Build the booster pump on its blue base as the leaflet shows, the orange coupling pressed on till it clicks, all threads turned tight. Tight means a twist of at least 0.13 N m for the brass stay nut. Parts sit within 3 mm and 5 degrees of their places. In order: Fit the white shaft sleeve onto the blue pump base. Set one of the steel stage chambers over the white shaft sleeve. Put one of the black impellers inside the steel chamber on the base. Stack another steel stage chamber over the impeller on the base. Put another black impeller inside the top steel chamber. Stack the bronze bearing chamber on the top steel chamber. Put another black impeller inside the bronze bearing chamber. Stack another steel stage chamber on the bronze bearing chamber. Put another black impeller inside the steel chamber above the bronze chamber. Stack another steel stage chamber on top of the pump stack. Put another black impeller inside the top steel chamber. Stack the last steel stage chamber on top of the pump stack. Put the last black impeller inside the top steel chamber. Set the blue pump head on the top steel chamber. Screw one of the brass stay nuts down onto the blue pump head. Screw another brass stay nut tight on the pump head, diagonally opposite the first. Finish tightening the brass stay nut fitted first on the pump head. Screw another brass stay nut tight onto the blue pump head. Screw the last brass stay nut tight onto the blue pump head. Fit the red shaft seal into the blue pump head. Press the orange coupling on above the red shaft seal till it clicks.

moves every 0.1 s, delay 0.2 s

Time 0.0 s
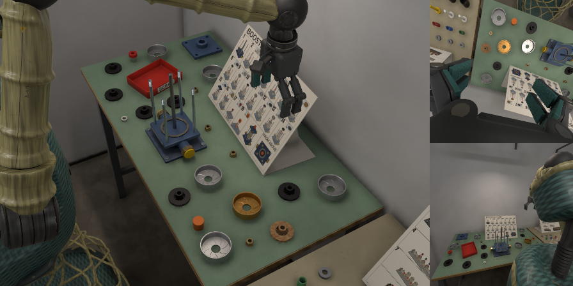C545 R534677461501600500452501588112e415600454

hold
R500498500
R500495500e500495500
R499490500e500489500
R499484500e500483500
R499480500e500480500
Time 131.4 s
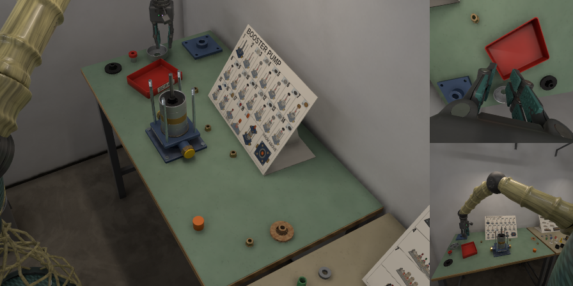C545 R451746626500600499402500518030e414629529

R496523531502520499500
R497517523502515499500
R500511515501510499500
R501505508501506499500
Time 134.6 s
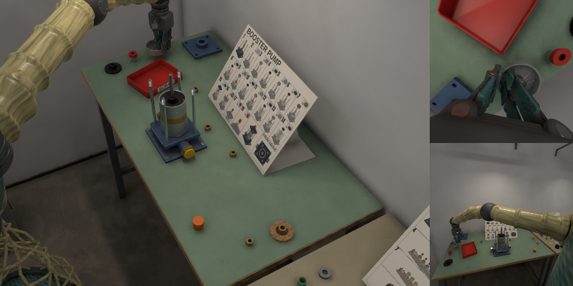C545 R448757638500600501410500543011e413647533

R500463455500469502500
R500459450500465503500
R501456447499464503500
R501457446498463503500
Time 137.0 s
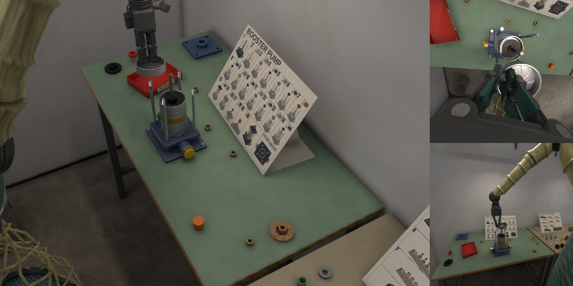C545 R451696532504599488532488406011e444559449

hold
R512500504
R525501508
R529502509
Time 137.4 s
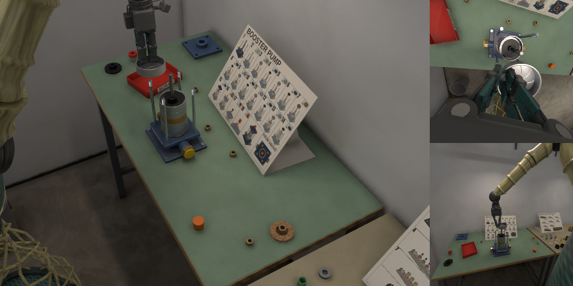C545 R452696533504599488532488406011e445559449

R526504508
R516510505
R507517503
R501522501
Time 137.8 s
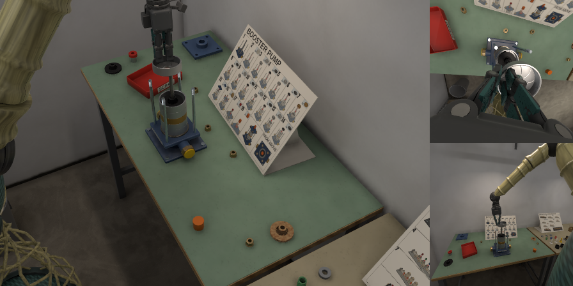C545 R463699536503599488532488406011e451564451

R500525500
R500530500
R499533499
R499531500
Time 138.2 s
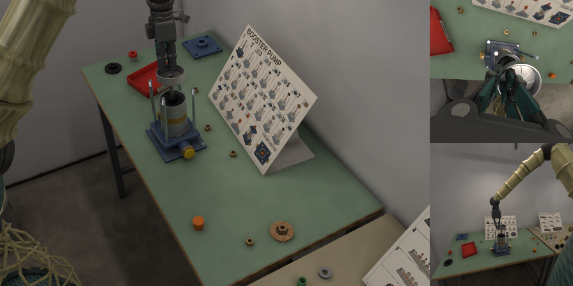C545 R464710536504599488532488406011e453569458

R499526500
R499519500
R499513500
R500506500
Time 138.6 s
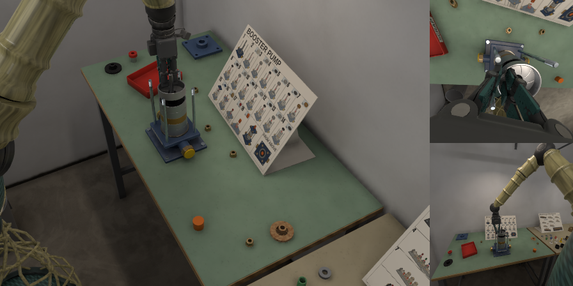C545 R464723536504599488532488406011e455574465

R500501500
hold
hold
R499499500500500500513
hold
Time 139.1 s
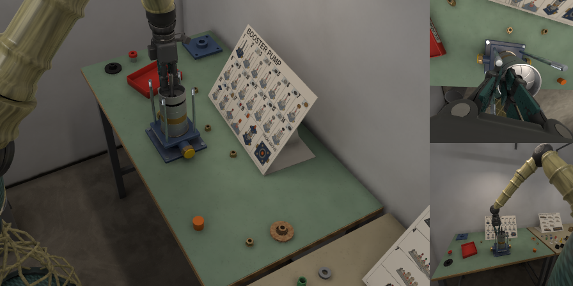C545 R464725536504599488532488406011e455575466

hold
R500500500
hold
hold
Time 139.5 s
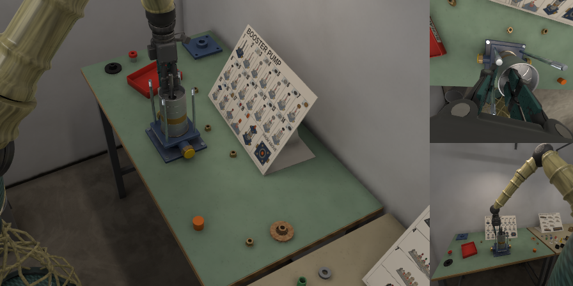C545 R464724536504599489532488406024e455575466

hold
R499490501
R498481503
R497478506
R494481509
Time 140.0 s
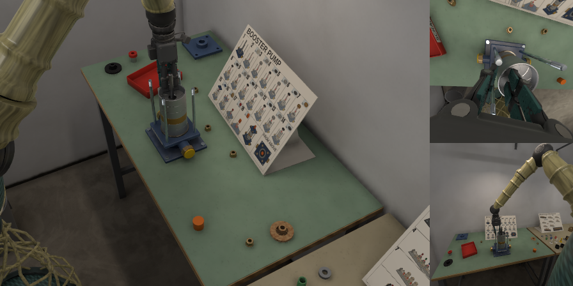C545 R464721537504599489532488406024e454573464

R492484514
R490486518
R487484524
R482484530500498500500
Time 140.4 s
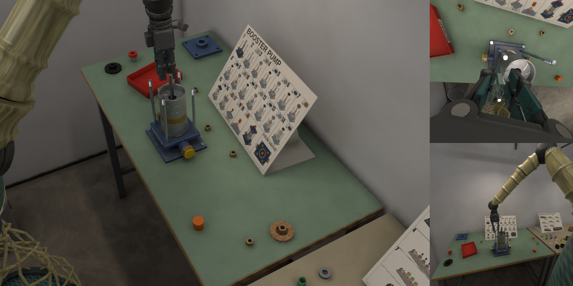C545 R461714541504599488532488406024e451571464

R475498538501492500500
R469515543502485500500
R466528545502480501500
R465533545502478502500
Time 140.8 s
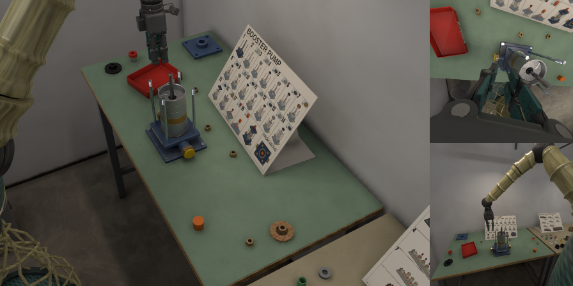C545 R452711555505599489540488409024e447575474

R464535544502478502500
R464535544503478502500
R464535544503477502500
R464535544502477502500
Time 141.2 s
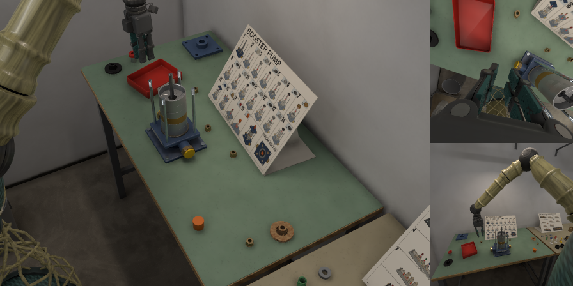C545 R437725574505600493566491426024e444589492

R464535544502477502500
R464535544503477502500
R464534544503478502500
R466534543502478502500
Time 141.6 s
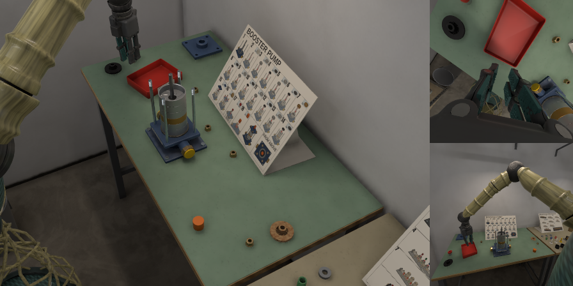C545 R422739593504600496587494452024e440606508

R468531539501480502500
R472528535501482502500
R477523529502485502500
R482519522502488502500
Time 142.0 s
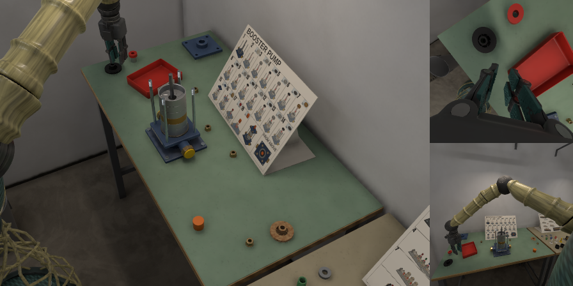C545 R408753611502600498598498480024e434626520

R486513517501491501500
R491510512501494500500
R495505506501497500500
hold
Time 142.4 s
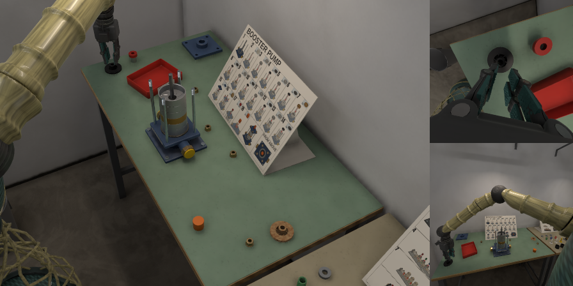C545 R400760620500600499600500496024e429636525

hold
hold
hold
hold
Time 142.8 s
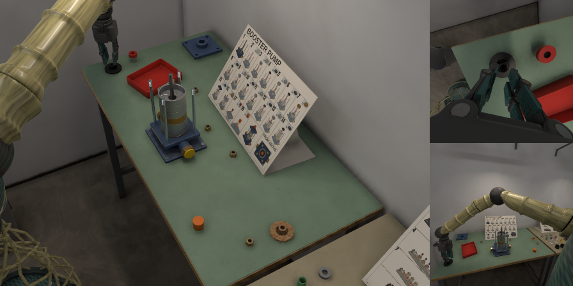C545 R400761621500600500600500498024e429636525

hold
R499506503500500500512
R499514506
R499520508
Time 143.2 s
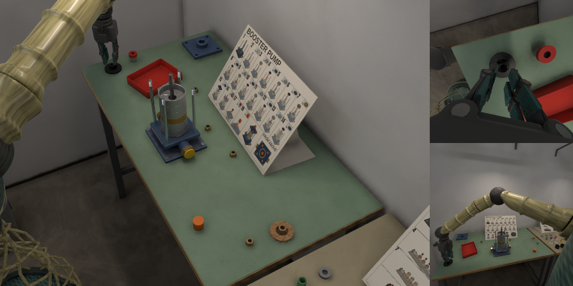C545 R399762622500600500600500498030e429637526

R500519508
R500512504
hold
hold
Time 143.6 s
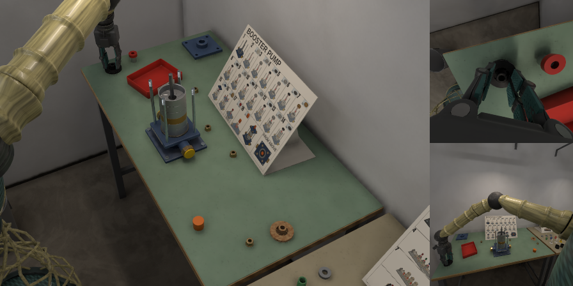C545 R399769624500600500600500498036e427644528

hold
R500500500500500500476
hold
hold
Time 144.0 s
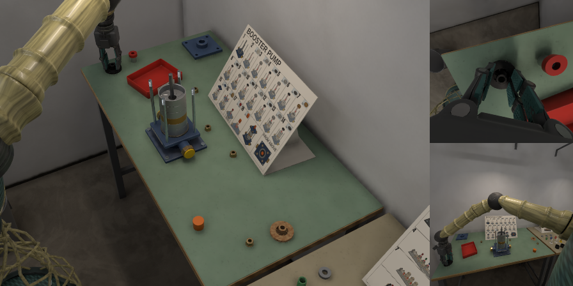C545 R399769624500600500600500498035e427644528

hold
R500497500
R501482498500501500493
R504466493500503500504
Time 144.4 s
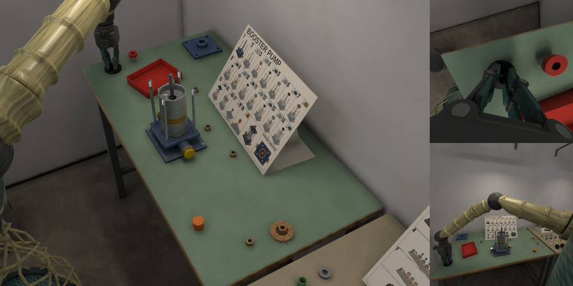C545 R399768624500600500600500498017e427644528

R514459477500510500500
R524461460500518500500
R530463450500523501500
R531465447499524501500
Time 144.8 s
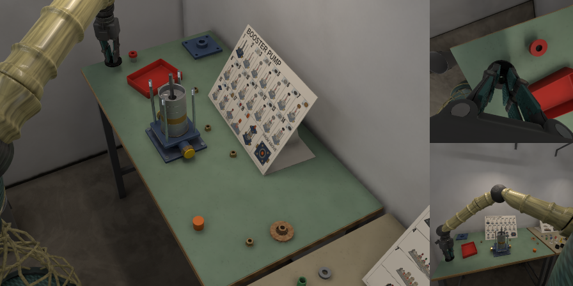C545 R405753615501600501599499483017e433626521

R532466446498525500500
R531467446498525500500
R531466447499525500500
R532466447499525500500
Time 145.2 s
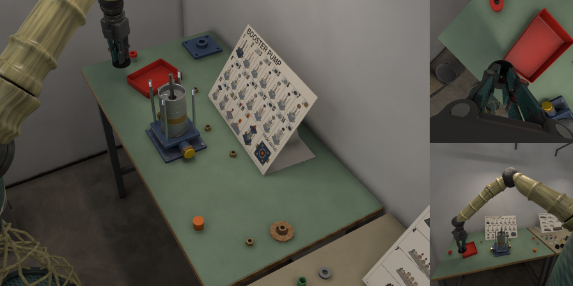C545 R418739593500600501586500449017e441602504

R532465446499525500500
R531466446499525500500
R531466447499525500500
R531466447498525500500
